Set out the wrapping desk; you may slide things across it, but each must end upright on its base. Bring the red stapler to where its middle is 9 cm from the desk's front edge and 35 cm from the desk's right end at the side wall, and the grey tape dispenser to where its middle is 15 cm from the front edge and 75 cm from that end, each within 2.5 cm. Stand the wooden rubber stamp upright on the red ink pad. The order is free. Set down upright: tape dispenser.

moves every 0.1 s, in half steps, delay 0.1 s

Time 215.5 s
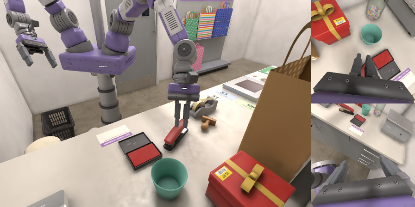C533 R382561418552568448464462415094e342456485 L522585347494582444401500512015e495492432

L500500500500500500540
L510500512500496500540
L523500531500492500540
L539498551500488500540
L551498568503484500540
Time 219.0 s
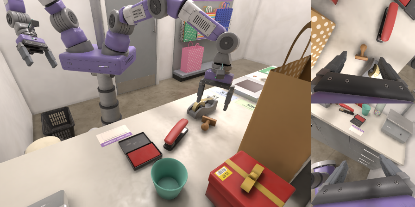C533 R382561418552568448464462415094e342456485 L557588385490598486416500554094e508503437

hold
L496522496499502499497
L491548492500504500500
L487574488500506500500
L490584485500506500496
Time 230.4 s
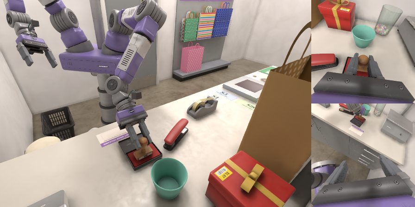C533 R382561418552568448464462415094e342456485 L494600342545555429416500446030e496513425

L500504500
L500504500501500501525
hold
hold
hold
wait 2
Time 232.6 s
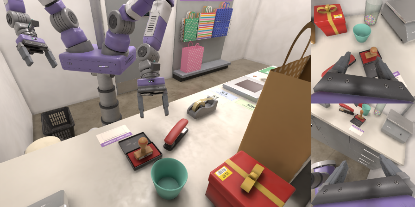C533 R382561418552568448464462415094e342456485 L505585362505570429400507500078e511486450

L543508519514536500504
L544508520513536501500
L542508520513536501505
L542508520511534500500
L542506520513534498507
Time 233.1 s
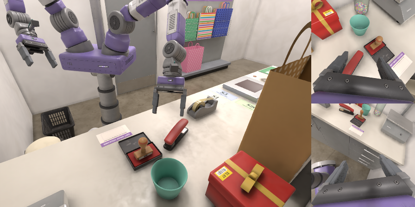C533 R382561418552568448464462415094e342456485 L515587367485577438405505529087e519491458

L542508520514534500500
L542506520513534501500
L536506518510530501500
L530504515508524500500
L519504509507516498500
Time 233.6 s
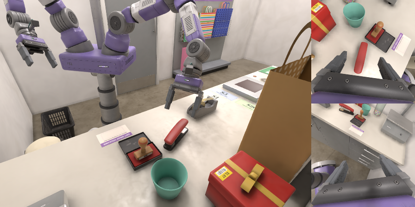C533 R382561418552568448464462415094e342456485 L525588372470583453417501555094e523498459

L510502507506510500500
hold
L503500500
hold
hold
L494518494500500500475
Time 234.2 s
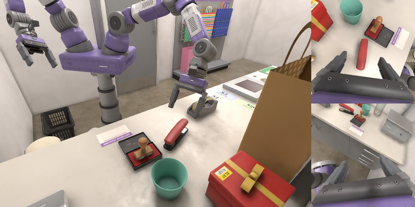C533 R382561418552568448464462415094e342456485 L527588373468584457419500559094e523500458

L491538489
L487558482
L484568476e504556476
L482568478
L485558481
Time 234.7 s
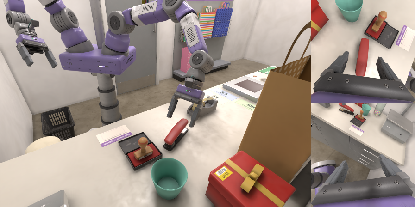C533 R382561418552568448464462415094e342456485 L524601368468584457419499559070e523511453

L491544486
L493536487499500499481
L493528490
L494522494500500500500
L498512496
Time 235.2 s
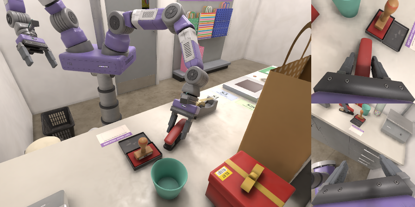C533 R382561418552568448464462415094e342456485 L521612365468584456419500559050e522519449

hold
hold
L500500500500500500472
hold
hold
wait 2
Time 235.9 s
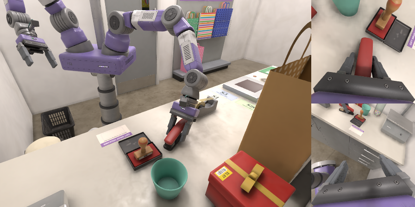C533 R382561418552568448464462415094e342456485 L521613365468584457419500559040e522520448

hold
L500496500
L500478500
L500456500
L500444500
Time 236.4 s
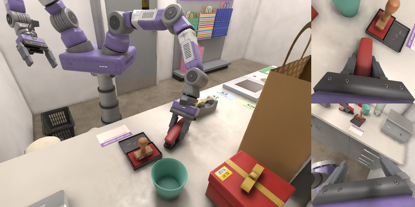C533 R382561418552568448464462415094e342456485 L521607365468584457419500559040e522516449

L500444500
L500456500
L500468500
hold
L500494500
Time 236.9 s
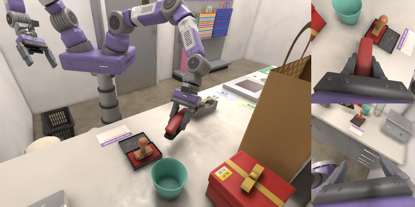C533 R382561418552568448464462415094e342456485 L521599365468584457419500559040e521509450

hold
hold
L476498505500502500500
L448498511500504500500
L417498518500508500500
L399498519500512500500e489468500
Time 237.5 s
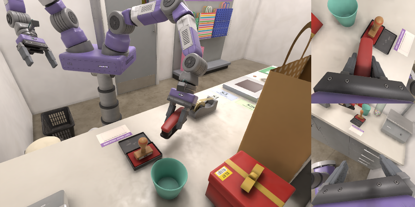C533 R382561418552568448464462415094e342456485 L514599366467584457421500561040e520504450

L389498515500512500500
L387498511500512500500
L387498506500512500500
L387498500500512500500
L388500493501512501500
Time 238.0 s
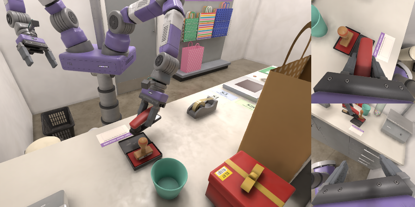C533 R382561418552568448464462415094e342456485 L484599369463584461428501569040e512497445

L388498484501514501500
L389498477500514500500
L390498473500512500500
L393498464499512501500e442512450
L397498457499512501500e441518452
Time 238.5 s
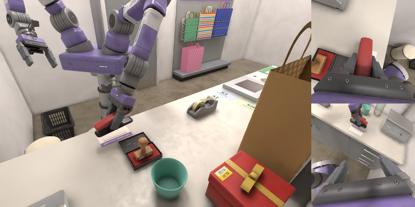C533 R382561418552568448464462415094e342456485 L455599364458584466436500577040e497497431

L401500450500512500500e435522452
L404498444500512500500
L405498440500512500500
L411502437499512499500
L421518441497510500500
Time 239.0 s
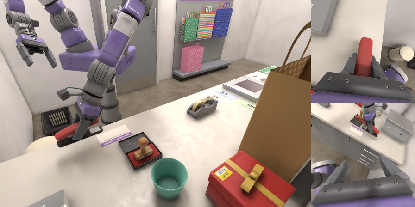C533 R382561418552568448464462415094e342456485 L428599349455584472446499584040e478505419

L435538449499508501500
L461552468
L484554485
L498542496
L503528500499500499528
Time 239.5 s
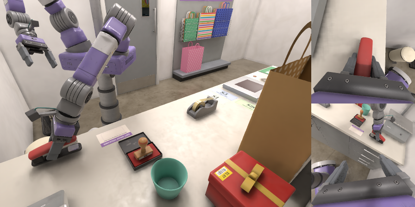C533 R382561418552568448464462415094e342456485 L416611340453584473450500587040e468521414

L503512500
L500504500500500500500
L500500500
hold
hold
